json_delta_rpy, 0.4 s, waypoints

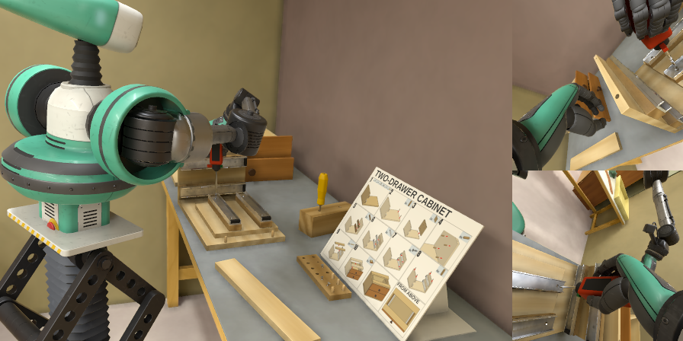R 541 145 223, 32 24 -92, -66 75 -4, 36, tips 15 19 124, 22 70 125, 4 70 125, -12 70 122, -28 66 110. L 578 343 208, 28 14 -95, -86 49 -18, 12, tips 16 -33 125, 24 -61 125, 7 -60 125, -10 -40 66, -21 -39 60. Base. Camera -508 -983 646, 71 64 -30, 68 -73 5

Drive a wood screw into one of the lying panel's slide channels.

{"right": {"position": {"x": -1.8, "y": 2.5, "z": 1.0}, "rotation": {"roll": 0.1, "pitch": -0.1, "yaw": 0.0}, "grip": 0.22, "thumb": {"thumb_x": 2.8, "thumb_y": 44.0, "thumb_z": -18.0}, "index": {"index_x": -1.6, "index_y": -24.4, "index_z": -8.0}, "middle": {"middle_x": 0.2, "middle_y": -14.2, "middle_z": -5.1}, "ring": {"ring_x": 0.4, "ring_y": -6.4, "ring_z": -1.4}, "little": {"little_x": -0.2, "little_y": -0.9, "little_z": -0.1}}, "left": {"position": {"x": -0.3, "y": 0.0, "z": 0.2}, "thumb": {"thumb_x": -0.1, "thumb_y": 0.1, "thumb_z": 0.0}, "index": {"index_x": 0.1, "index_y": 0.5, "index_z": 0.5}, "ring": {"ring_x": -0.3, "ring_y": -0.1, "ring_z": -0.6}, "little": {"little_x": 0.2, "little_y": 0.1, "little_z": 0.0}}, "base": {"forward": -0.1, "left": -0.1, "turn_left": 0.0}}
